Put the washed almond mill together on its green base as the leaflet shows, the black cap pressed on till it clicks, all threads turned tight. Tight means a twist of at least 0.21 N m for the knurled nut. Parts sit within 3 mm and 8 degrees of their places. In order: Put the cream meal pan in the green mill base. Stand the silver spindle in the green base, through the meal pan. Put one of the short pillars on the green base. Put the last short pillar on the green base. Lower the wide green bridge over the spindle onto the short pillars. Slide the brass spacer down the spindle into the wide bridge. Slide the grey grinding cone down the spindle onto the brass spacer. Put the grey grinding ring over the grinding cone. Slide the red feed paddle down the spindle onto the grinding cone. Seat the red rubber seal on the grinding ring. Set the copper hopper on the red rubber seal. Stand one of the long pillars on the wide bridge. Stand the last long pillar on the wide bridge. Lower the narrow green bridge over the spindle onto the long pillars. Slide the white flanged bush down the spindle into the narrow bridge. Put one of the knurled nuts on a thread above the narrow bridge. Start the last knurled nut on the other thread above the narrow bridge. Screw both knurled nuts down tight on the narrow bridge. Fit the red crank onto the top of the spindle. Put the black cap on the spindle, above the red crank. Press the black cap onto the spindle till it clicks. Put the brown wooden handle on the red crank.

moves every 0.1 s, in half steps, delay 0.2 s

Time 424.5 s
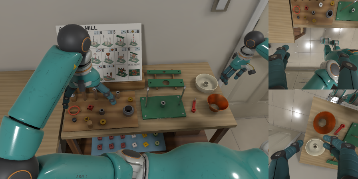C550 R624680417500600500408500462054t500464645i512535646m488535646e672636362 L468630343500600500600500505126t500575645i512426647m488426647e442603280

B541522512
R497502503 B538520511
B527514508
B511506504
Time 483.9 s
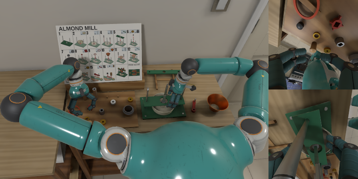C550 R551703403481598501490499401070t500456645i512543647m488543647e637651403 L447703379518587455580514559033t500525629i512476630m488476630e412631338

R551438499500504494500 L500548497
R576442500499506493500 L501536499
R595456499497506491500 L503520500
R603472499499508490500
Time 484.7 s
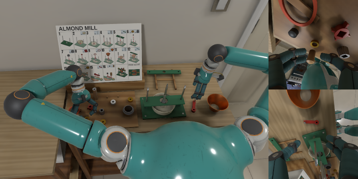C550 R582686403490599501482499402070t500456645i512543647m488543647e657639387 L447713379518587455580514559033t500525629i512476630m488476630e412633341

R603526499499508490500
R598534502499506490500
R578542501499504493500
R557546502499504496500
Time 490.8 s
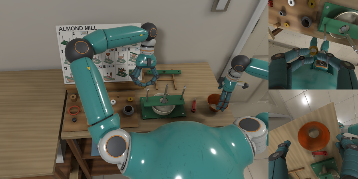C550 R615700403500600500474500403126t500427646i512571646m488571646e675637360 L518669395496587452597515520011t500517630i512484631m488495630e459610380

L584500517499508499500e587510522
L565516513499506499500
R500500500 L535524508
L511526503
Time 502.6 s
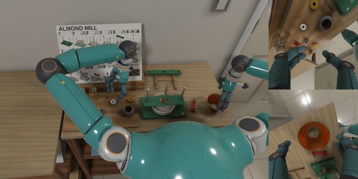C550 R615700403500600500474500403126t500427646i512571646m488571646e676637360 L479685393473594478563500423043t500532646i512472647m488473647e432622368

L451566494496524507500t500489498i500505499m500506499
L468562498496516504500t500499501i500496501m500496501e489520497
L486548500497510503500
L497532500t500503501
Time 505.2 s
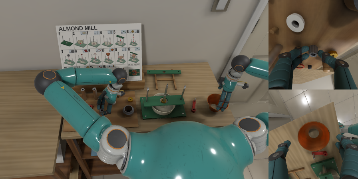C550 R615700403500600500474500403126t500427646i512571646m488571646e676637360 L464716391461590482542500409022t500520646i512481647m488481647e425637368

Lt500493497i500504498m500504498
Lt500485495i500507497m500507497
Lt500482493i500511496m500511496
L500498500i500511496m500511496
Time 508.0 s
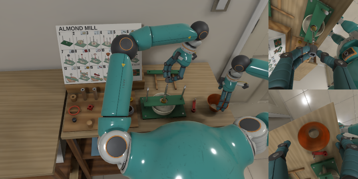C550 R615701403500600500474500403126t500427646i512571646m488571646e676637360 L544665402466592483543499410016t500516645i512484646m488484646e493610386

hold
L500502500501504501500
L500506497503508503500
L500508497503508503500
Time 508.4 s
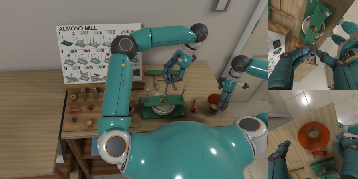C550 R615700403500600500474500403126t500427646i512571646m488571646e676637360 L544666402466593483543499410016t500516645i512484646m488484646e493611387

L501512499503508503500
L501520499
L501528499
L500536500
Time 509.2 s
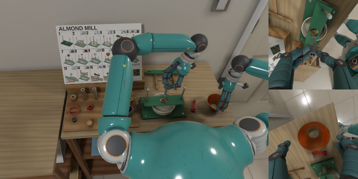C550 R615700403500600500474500403126t500427646i512571646m488571646e676637360 L544677402463592487537502407016t500516645i512484646m488484646e494615389

L500550500e501522510
L500542500501498499500e500518508
L500538500500496500500
L500542503500492500500
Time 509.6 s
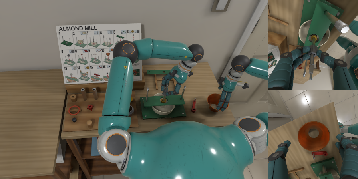C550 R615700403500600500474500403126t500427646i512571646m488571646e676637360 L544690402463592487537502407016t500517645i512484646m488484646e494620391

L500548503500488500500
L501540501500490500500
L500528500500492500500
L500514500
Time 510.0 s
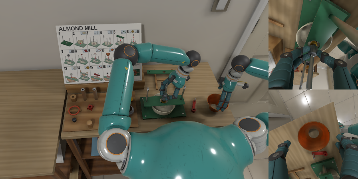C550 R615700403500600500474500403126t500427646i512571646m488571646e676637360 L544699402464592485543502410016t500517645i512484646m488484646e495625393

hold
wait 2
Lt500493498i500506498m500507498
Lt500499500i500501500m500501500
Lt500501500i500498500m500498500
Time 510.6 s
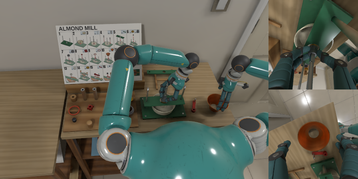C550 R615700403500600500474500403126t500427646i512571646m488571646e676637360 L544701402464592484545502411016t500517645i512484646m488484646e495627394

Lt500502500i500497500m500497500
Lt500503500i500496500m500496500
Lt500508500i500492500m500492500
Lt500517500i500484500m500484500
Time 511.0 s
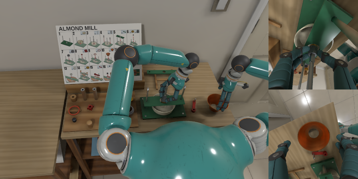C550 R615700403500600500474500403126t500427646i512571646m488571646e676637360 L544702402465592484545502411020t500519645i512482646m488482647e495628394

Lt500523500i500478500m500478500
Lt500519500i500481500m500481500
hold
hold
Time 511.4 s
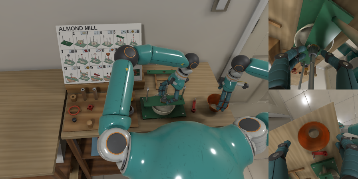C550 R615700403500600500474500403126t500427646i512571646m488571646e676637360 L544702402464592484545502411049t500534646i512468647m488468647e495628394

hold
L500492500
L500480500
L496462498500504500500
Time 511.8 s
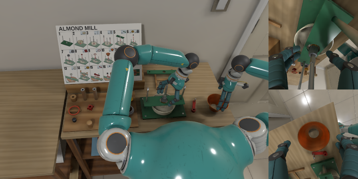C550 R615700403500600500474500403126t500427646i512571646m488571646e676637360 L544702402464592484545502411071t500545646i512457647m488456647e495628394

L487444495500510500500
L469432491500518500500e468454483
L442430486499526501500e445450480
L419442481499534501500e423458479
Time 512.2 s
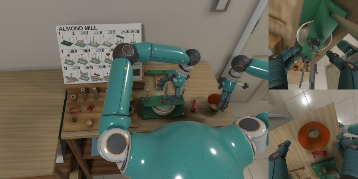C550 R615700403500600500474500403126t500427646i512571646m488571646e676637360 L543694402464592485542502409072t500545646i512457646m488456647e493623393

L404462477499540501500e409472479
L397486476497544503500e402486477
L396508474497544503500e400498476
L400530476497542503500e404512477
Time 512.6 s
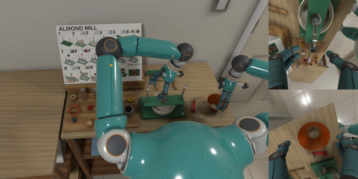C550 R615700403500600500474500403126t500427646i512571646m488571646e676637360 L527682398461592495519502402072t500545646i512457646m488456647e477614388

L409552479497538503500e414526482
L427568484498532504500e435534490
L455570490500524503500e462536500
L478562494499516501500e484530507
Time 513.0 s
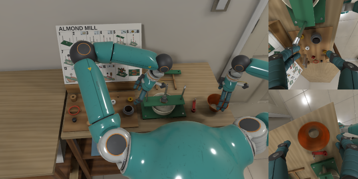C550 R615700403500600500474500403126t500427646i512571646m488571646e676637360 L505687393460591506487501401072t500545646i512457646m488456647e456617383

L492544497e495524510
L497528500500502500500e501516507
hold
L500502500
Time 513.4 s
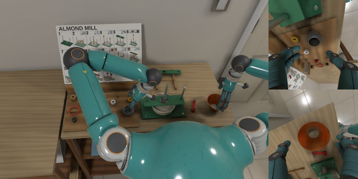C550 R615700403500600500474500403126t500427646i512571646m488571646e676637360 L499700391460591511474500403072t500545646i512457646m488456647e451623384

hold
hold
L500512500
L501528499
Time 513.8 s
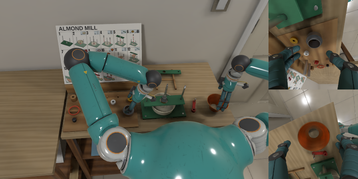C550 R615700403500600500474500403126t500427646i512571646m488571646e676638360 L499702391460591511474500403072t500545646i512457646m488456647e451624384

L501544499
L500552500499500501500
L500548500
L500534500
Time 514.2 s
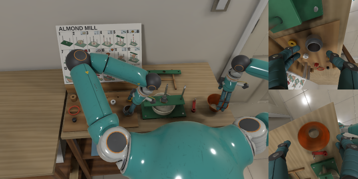C550 R615700403500600500474500403126t500427646i512571646m488571646e676638360 L499707391460591511474500403072t500545646i512457646m488456647e452627386

L500518500
hold
hold
hold
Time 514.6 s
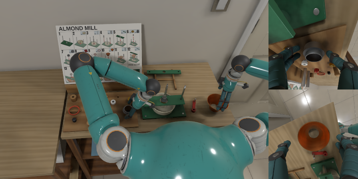C550 R615700403500600500474500403126t500427646i512571646m488571646e676638360 L499715391460591510474499403072t500545646i512457646m488456647e453632389

Lt500495500i500505500m500505500
hold
Li500505500
Lt500495500i500505500m500505500
Lt500495500i500505500m500505500
Lt500495500i500505500m500505500
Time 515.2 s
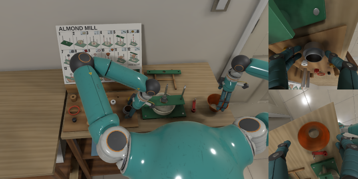C550 R615700403500600500474500403126t500427646i512571646m488571646e676638360 L499715391460591510474499403063t500541646i512461646m488460647e453632389

Lt500500499i500505500m500505500
Lt500501500i500505500m500505500
Li500505500m500505500
Li500499500m500505500
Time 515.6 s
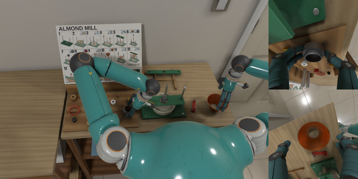C550 R615700403500600500474500403126t500427646i512571646m488571646e676638360 L499715391460591510474499403055t500537645i512466647m488466647e453632389

Lt500496499i500502499m500503499
Lt500487497i500508498m500508498
Lt500478495i500515497m500514496
Lt500477495i500517497m500516496
L500492500t500477495m500517496
L500478500i500518496
L503458500m500518496
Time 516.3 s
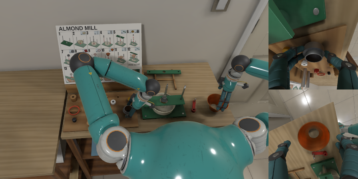C550 R615700403500600500474500403126t500427646i512571646m488571646e676638360 L499715391460591510474499403050t500536645i512469646m488469646e453633389

L506436500e495456483
L510416502e499448479
L517400503e502442476
L525394504e509444478
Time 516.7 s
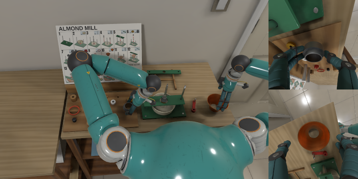C550 R615700403500600500474500403126t500427646i512571646m488571646e676637360 L499707391460591510474499403050t500536645i512469647m488469647e452627386

L534392507e520446481
L544398508e532450487
L552402511e544454491
L562408513500500500500e557458496
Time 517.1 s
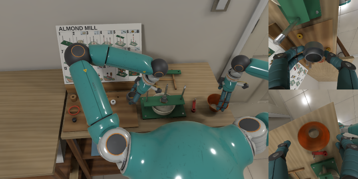C550 R615701403500600500474500403126t500427646i512571646m488571646e676638360 L504685392460591511474500403050t500536645i512469647m488469647e454615381

L572414515e568462499
L580426518e578468501
L590440520e590476503
L594462521e596488506
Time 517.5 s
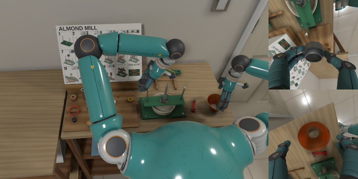C550 R615700403500600500474500403126t500427646i512571646m488571646e676637360 L517664396460591510474500403049t500536645i512469647m488469647e466606380

L594488521e596502509
L577524518e577516512
L551558513e549526517
L527576508e525532521
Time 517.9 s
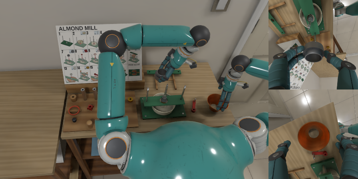C550 R615700403500600500474500403126t500427646i512571646m488571646e676637360 L537656400460591510474499403049t500536645i512469647m488469647e487604382

L508578503e508532520
L501574501e502532520
L499570501e501532518
L500570500e502532517
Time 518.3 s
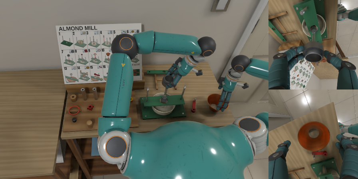C550 R615701403500600500474500403126t500427646i512571646m488571646e676637360 L544671402460591510474499403049t500536645i512469647m488469647e494610386

L500572500e505534517
L501558501e507528513
L500544500e504522510
L500524500e503512506
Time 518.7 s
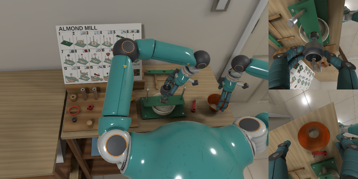C550 R615700403500600500474500403126t500427646i512571646m488571646e676637360 L544687402460591510474499403049t500536645i512469647m488469647e495617390

L500508500
hold
hold
hold
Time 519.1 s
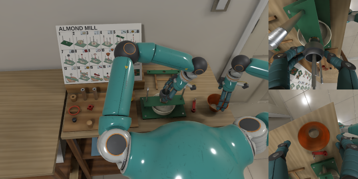C550 R615700403500600500474500403126t500427646i512571646m488571646e676637360 L544693402460591510474500403049t500536645i512469647m488469647e496620391

L499508499
L499520499
L499528499500500497500
L499530499
L500526500
